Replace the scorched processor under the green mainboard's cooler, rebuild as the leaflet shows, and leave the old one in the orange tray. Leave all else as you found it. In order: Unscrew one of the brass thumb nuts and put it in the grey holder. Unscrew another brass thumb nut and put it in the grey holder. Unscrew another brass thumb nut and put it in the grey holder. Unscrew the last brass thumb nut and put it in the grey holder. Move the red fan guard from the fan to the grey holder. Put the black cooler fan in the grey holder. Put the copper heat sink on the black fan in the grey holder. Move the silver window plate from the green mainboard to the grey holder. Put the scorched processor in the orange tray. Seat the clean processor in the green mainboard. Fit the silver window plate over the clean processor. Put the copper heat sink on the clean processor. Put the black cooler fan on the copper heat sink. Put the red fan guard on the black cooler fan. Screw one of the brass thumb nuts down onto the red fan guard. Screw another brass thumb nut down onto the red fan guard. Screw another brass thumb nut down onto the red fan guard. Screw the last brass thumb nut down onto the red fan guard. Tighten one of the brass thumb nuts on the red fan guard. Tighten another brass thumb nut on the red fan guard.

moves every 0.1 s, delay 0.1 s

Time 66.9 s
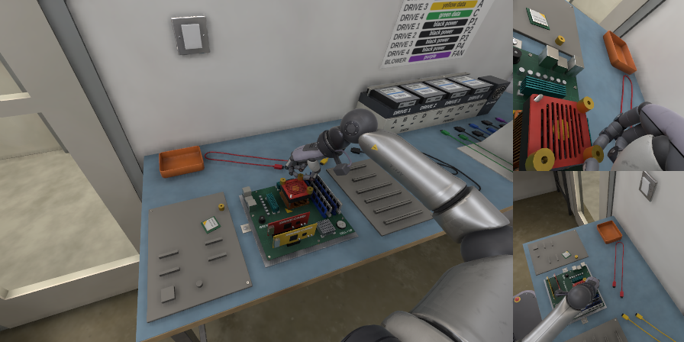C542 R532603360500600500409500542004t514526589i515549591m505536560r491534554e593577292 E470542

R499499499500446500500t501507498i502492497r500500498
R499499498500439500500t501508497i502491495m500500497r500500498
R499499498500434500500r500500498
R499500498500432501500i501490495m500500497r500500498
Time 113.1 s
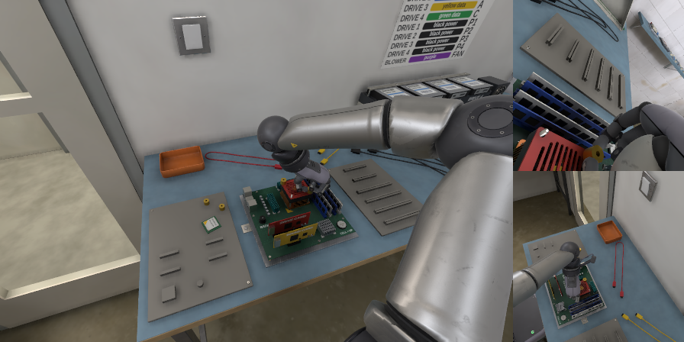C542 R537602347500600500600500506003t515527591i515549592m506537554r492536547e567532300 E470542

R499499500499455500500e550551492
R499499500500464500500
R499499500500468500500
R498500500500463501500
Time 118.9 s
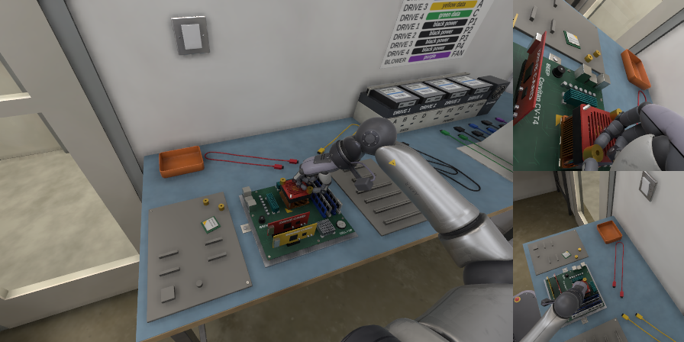C542 R536602348500600500407500536005t514526591i515552591m506537562r492534555e596587285 E470542

Rt500498500i500499500
R499500499500498500500t501503498i501497498m500500499r500500499
R499499499500492500500t501507497i501494496m500500497r500500497
R499499499500482500500t501505497i501495497
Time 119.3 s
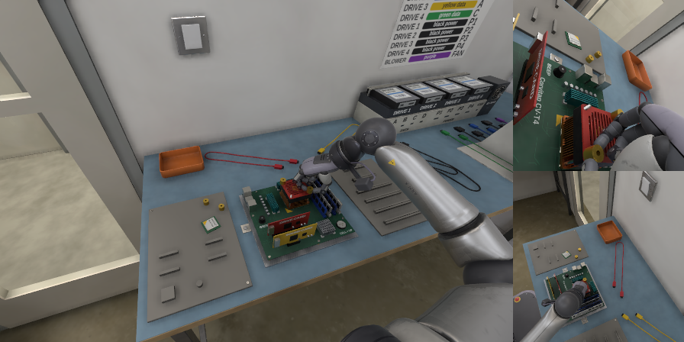C542 R536602348500600500406500534004t515526590i515550591m506537562r492534555e596587285 E470542

R498499499500469500500t500506498i501493497m500500497
R498499498500458500500t500506498m500500497r500500498
R498499498500446500500t500507498i501492497r500500498
R499499498500437500500t501508497i502491496m500500497r500500498
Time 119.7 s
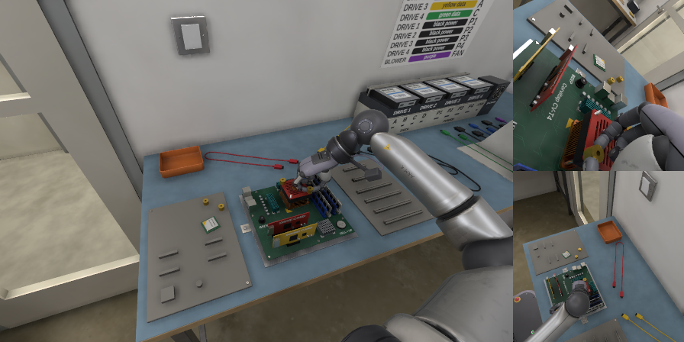C542 R535602348500600500400500495003t514527590i515549591m506537558r492534552e594581290 E470542

R499499498500432500500t501509496i502491495r500500498
R499500498500430500500m500500497r500500498
R499500497500429500500t501508496r500500498
R500500497500429500500e460476527
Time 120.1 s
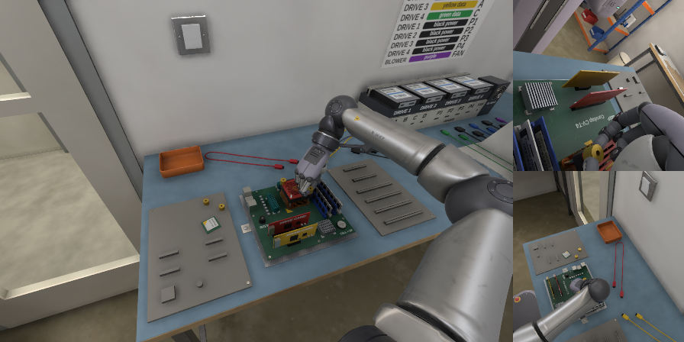C542 R535602347501600500437500423003t514527590i516549592m506537555r492534549e584562301 E470542

R500500497500429501500m500501498r500501499
R500500498500429501500e467473512
R500499498500429500500e467459503
R501499499501430500500r500501499e468449493
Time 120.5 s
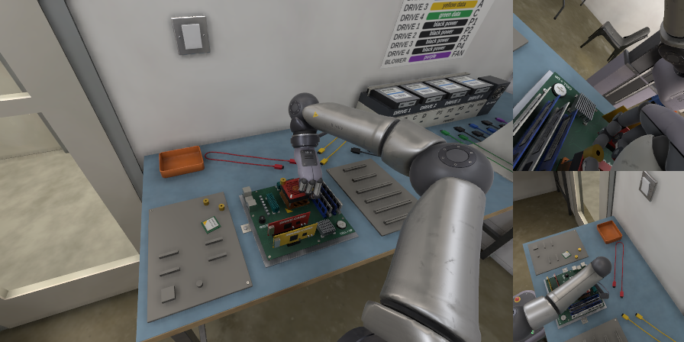C542 R535602346500600500519500402004t515527590i516549591m506538553r492535548e571553310 E470542

R501499499500430500500e471448485
R502499499500430500500e484458480
R502499500500429500500
R502499500500429500500
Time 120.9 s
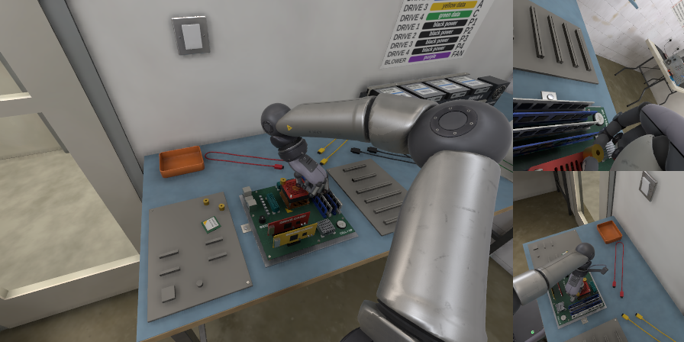C542 R536602346500600500587500451004t515527590i516549591m506538552r492536547e561536306 E470542

R502499501500429500500
R501499501500431500500e544512478
R500499501500442500500
R499499501500454500500e546543490
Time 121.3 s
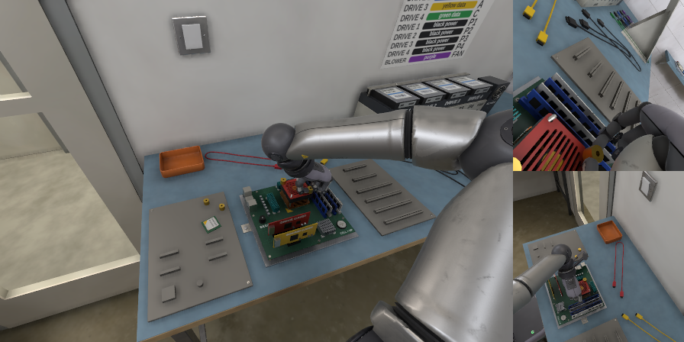C542 R537602347500600500594500535004t515527590i516549591m506538552r492536547e571534298 E470542

R498499500500464500500
R498499501500468500500
R498499501500464500500
R497499501500455500500e525602488
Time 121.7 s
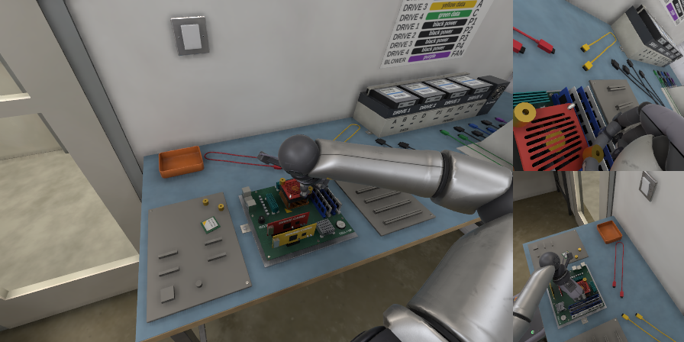C542 R536602347500600500568500574004t515527590i516549591m506538552r492536547e586554295 E470542

R498500501500446501500e518593477
R500500500500439500500e514568467
R500500500500436499500e512544466
R500500501500439499500
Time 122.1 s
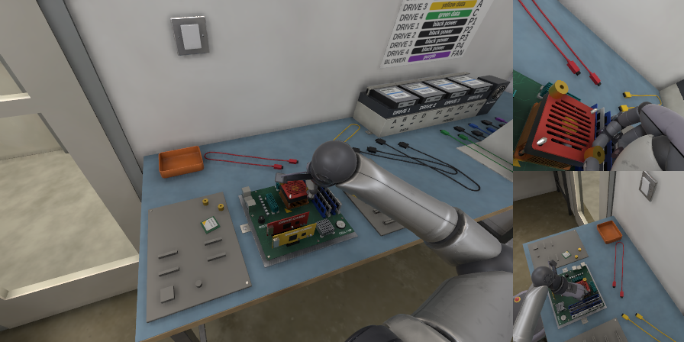C542 R536602347500600500507500600004t514527590i516550592m506538552r492536547e594585289 E470542

R500500501500448500500
R499499500500461501500e503506491
R499499500500473501500
R499499500500485500500
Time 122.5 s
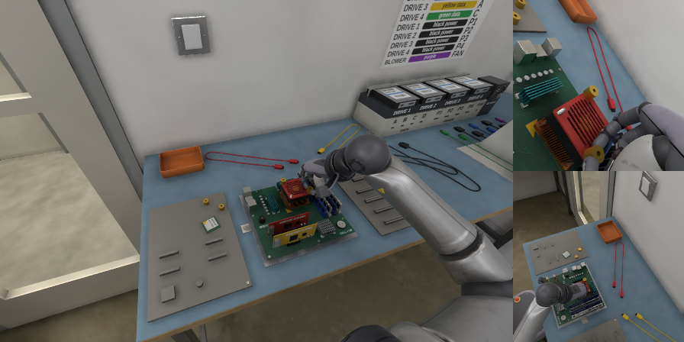C542 R536602348500600500449500586004t515527590i516549591m506538552r492536547e596592282 E470542

hold
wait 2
Rt501506498i501493497
R500499500500502500500t500502499i500498499
R500499500500510500500t500499500i500501500
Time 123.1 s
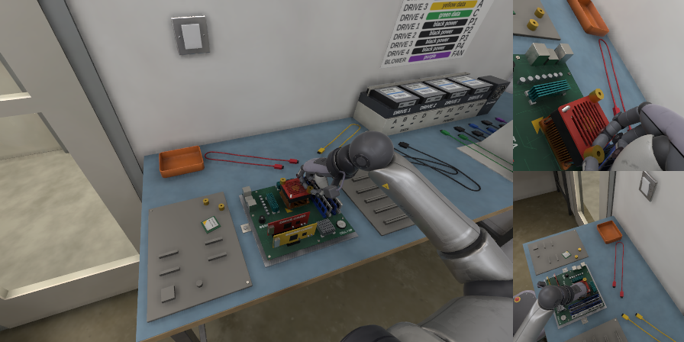C542 R536602348500600500441500581004t515527590i516549592m506538552r492536547e596592282 E470542

R500499499500519500500t500498500i500503500
R500499499500532500500t500496500i500504500
R500499499500543500500
R499499498500555500500i499503500m500500502r500500501
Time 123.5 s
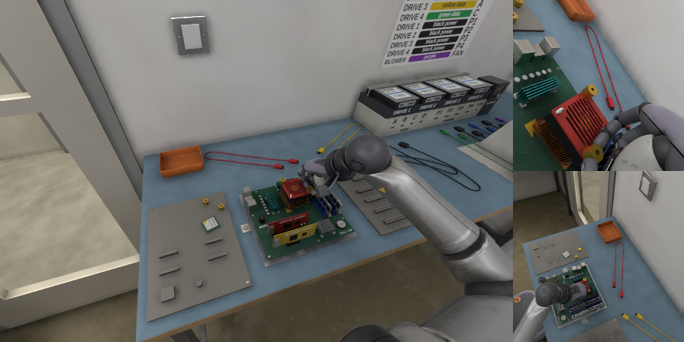C542 R536602348500600499459501591008t515525590i516552592m506538552r492536547e596591282 E470542

R499499498500564499500t499500500m500499505r500499504
R499499498500569499500i499502500r500499504
R499499499501571499500m499500505r500499505
R499499499501571499500m499500505r500499504
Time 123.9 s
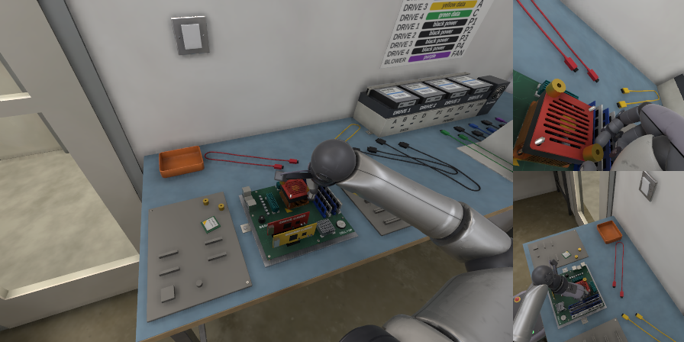C542 R536602347500600498531502595010t515523590i515555592m506537556r492535550e594578291 E470542

R498499499501571499500r500499504e461442534
R498499498501571499500m500500503e457444527
R498499498501571499500e456447520
R498498498501571499500e455448512
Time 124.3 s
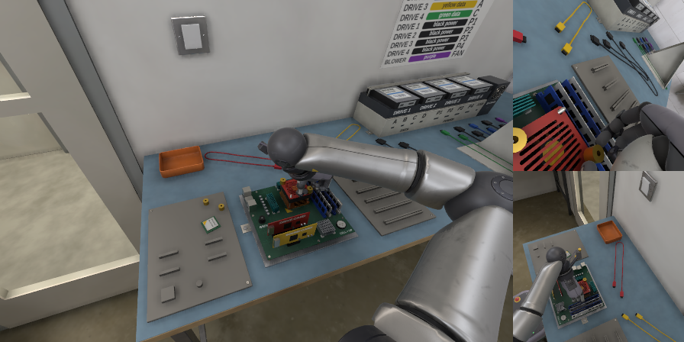C542 R536602347500600499593501538010t514523590i515556592m505537561r492534555e581557303 E470542

R498498498501571499500e453450506
R498498499501571499500e452454501
R498498500501571500500e458466500
R498498500501571500500
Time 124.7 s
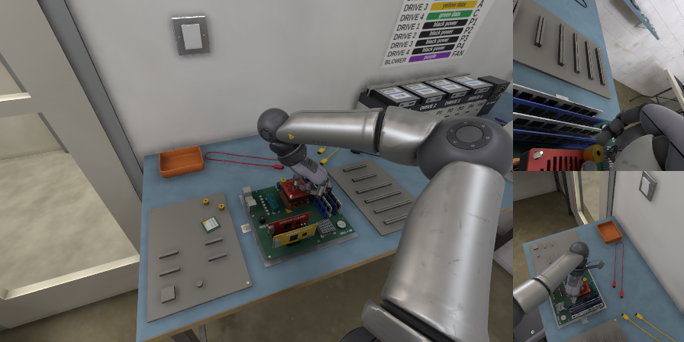C542 R536602346501600499588499453011t514523590i515556592m505537562r492534555e564539306 E470542

R497498500501570501500
R498499500500570501500
R499499500500570500500e525512496
R499499500500570500500e543523490
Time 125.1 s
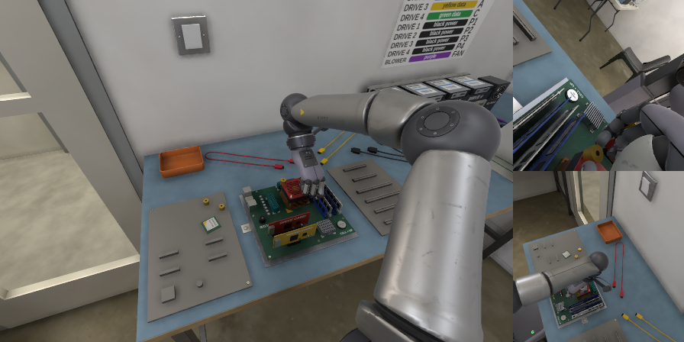C542 R535602347500600500520500402011t514523590i515556592m505537562r492534555e560537307 E470542

R499499500500570500500e559538483
R500500500500570500500e569557476
R500500500499570500500e566578472
R498499500499570501500
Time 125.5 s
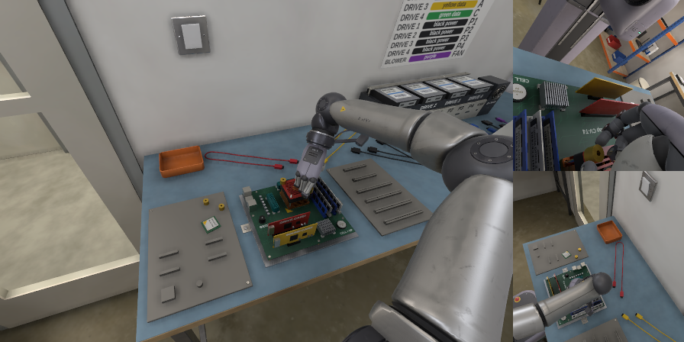C542 R536602347501600501438501421011t514523590i515556592m505537562r492534555e578548302 E470542

R497499501500570501500e536597470
R497498501500564501500e521575471
R502499501500558500500e515547471
R504498500500545500500
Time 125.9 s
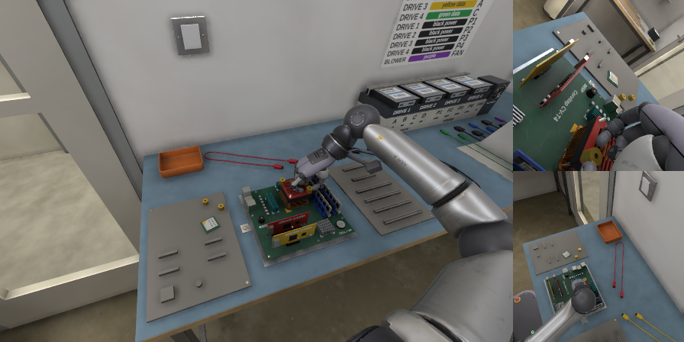C542 R534602348500600500400500490011t514523590i515556592m505537562r492534555e593579292 E470542

R501499499500529500500
R500500499500515500500
R499500500500507500500
hold
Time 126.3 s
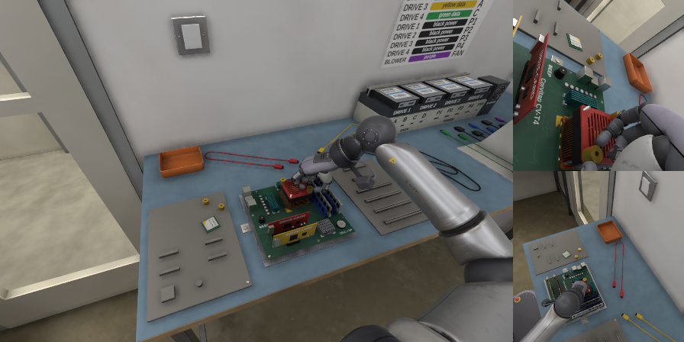C542 R536602348500600500406500534011t514523590i515556592m505537562r492534555e596587286 E470542

hold
hold
R499500499t500505500i500495500
R499501499499499500500
Ri500495500
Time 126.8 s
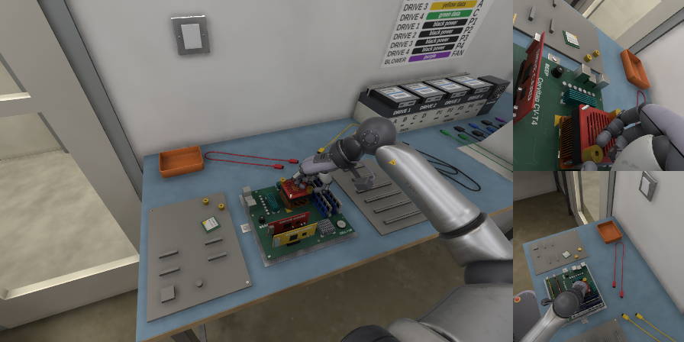C542 R536602348500600500407500536009t514524590i515555592m505537562r492534555e596587285 E470542

R499500500500499500500t501497500i501495500
R499500500i501495500
R499500500500498500500t500500499i500498498
R499500499500491500500t500505498i500495496m500500498r500501498
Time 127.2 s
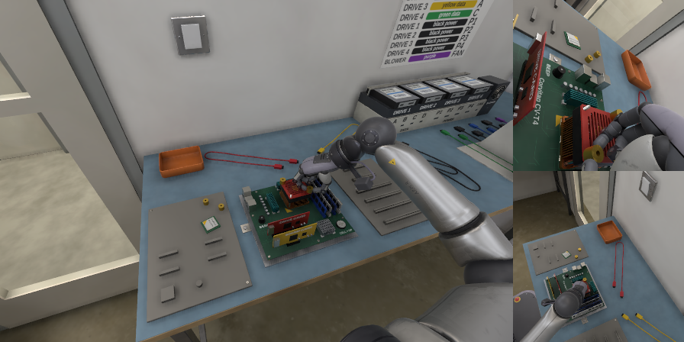C542 R536602348500600500406500535006t515524590i515550593m505537562r492534555e596587285 E470542

R499499499500481500500t500508497i501493495m500500497r500500497
R499499499500468500500t501505498i501495497
R499499498500456500500t500506498i501493497m500500497r500500498
R499499498500444500500r500500498
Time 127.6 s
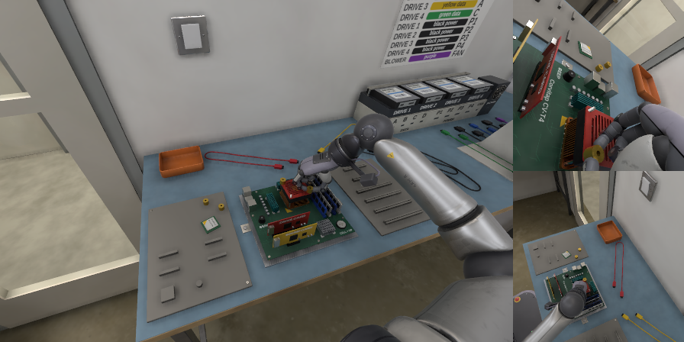C542 R535602348500600500401500515004t515527589i515549591m505537560r492534553e595583288 E470542

R499499498500436500500t501507497i502492496m500500497r500500498
R499499498500432500500t501508497i502490495r500500498
R499499498500430500500m500500498r500500498
R499499497500429500500m500500498r500500498
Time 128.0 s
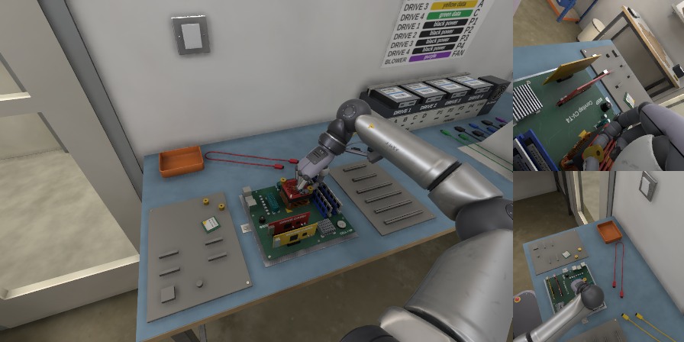C542 R535602347501600500417500445003t515527590i516549592m505537556r492534551e588566299 E470542

R500499497500429501500m500500498r500501498
R500500498500429501500m500500498
R500500498500430500500e469476512
R500500498500430500500e474471505
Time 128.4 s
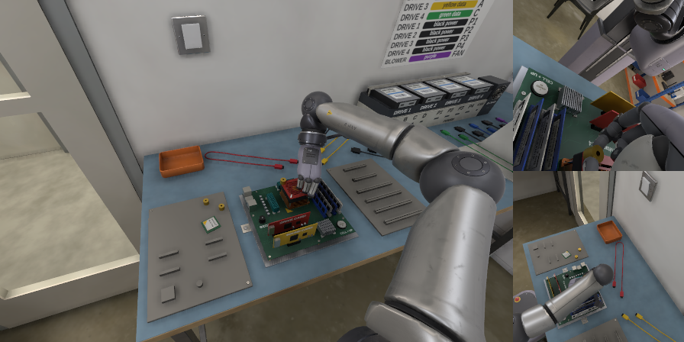C542 R535602347500600500489500401003t515527590i515549592m505537554r492535548e573555308 E470542

R501499498500430500500m500501499r500501499
R502499499500429500500
R502499499500429500500
R501499500500429500500
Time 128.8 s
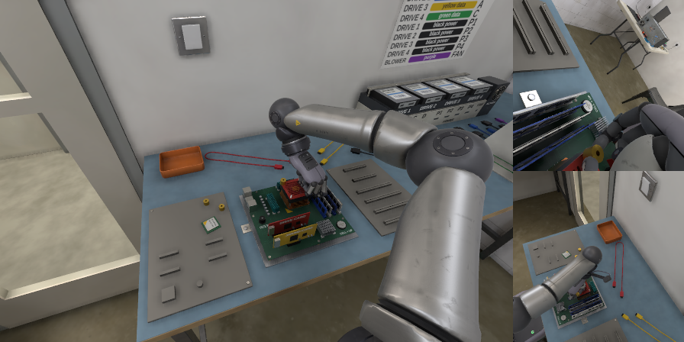C542 R536602346500600500569500427004t515527590i515549592m505538553r492536547e567547309 E470542

R501499500500430500500
R501499501500430500500
R501499501500430500500
R500500501499430500500
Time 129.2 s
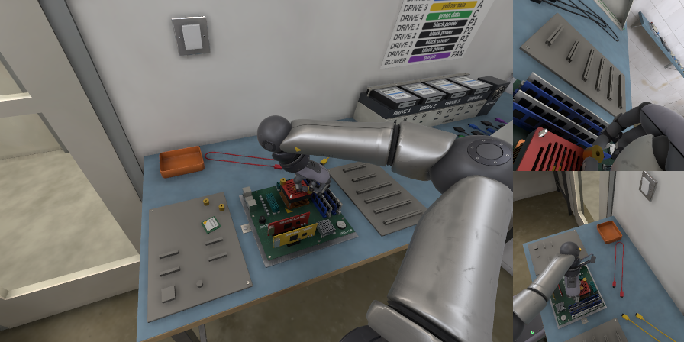C542 R536602347500600500600500506004t515527590i515549592m505538553r492536547e575548305 E470542

R498500501500429500500e546568474
R497500501500429500500
R498500501500429500500e530589467
R498500501500430499500
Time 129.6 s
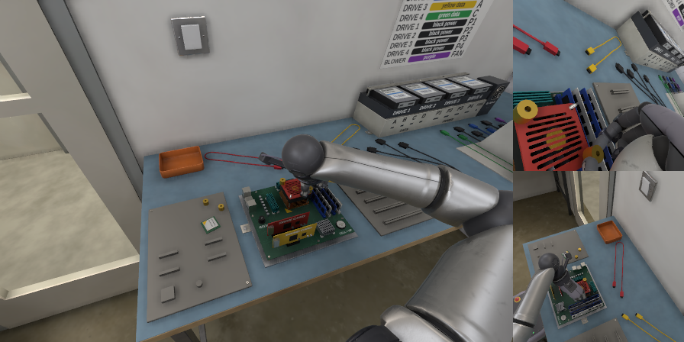C542 R536602347499600499559501581004t515527590i515549592m505538553r492536547e590568295 E470542

R500500500501432499500
R500500500501438500500e507537472
R499500500501446501500
R499499500500459500500e504505490
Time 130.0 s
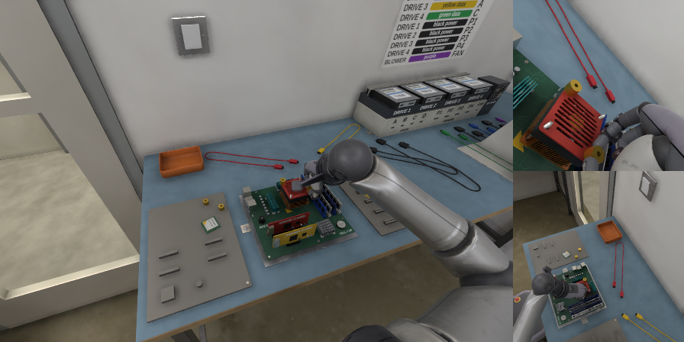C542 R536602347500600499480501598004t515527590i515549592m505538553r492536547e595591284 E470542

R499499500500472500500
R499499500500485500500
hold
R500499500500498500500
